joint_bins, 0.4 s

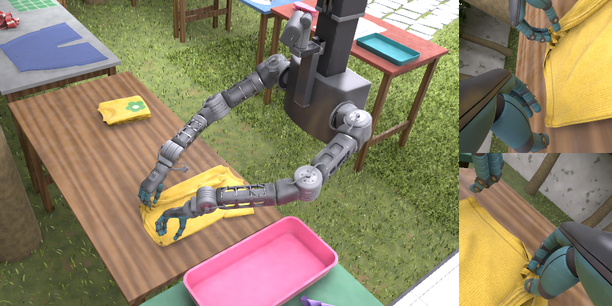R joints 59 13 -58 55 36 -50 23, 750 -75 41, 11 3 -99, 96 27 12, 12, tips 15 33 124, 21 62 125, 4 59 125, -12 59 122. L joints 73 21 -81 51 80 -38 -43, 770 123 64, 38 18 -91, -47 88 -3, 34, tips 15 -22 124, 21 -71 125, 4 -71 125, -12 -71 121. Torso joints 293. Base. Camera 1225 1095 1335, -45 -63 -63, -84 54 6

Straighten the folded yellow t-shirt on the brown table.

128 128 128 127 128 128 128 0 128 132 128 128 124 128 128 123 128 128 122 128 128 128 128 128 128 128 128 90 128 128 128 128 128 128 128 128 128 128 128 128 128 128 128 128
